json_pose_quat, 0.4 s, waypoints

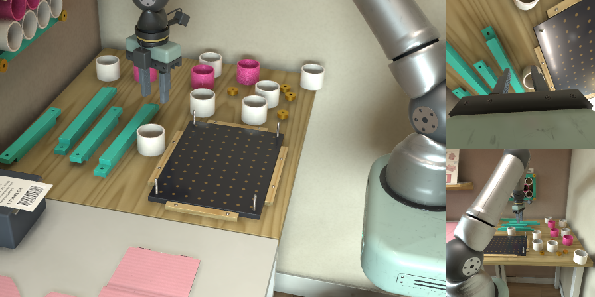R 603 -103 99, -1 0 -100, -93 36 1, 40. Camera 204 1015 747, 18 -81 -55, -97 -23 3
{"arm": {"position": [0.603, -0.103, 0.099], "rotation": [0.003, 0.565, -0.825, -0.003], "gripper": 0.040}}

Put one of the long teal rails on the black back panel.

{"arm": {"position": [0.646, -0.114, 0.054], "rotation": [0.003, 0.682, -0.732, 0.000]}}
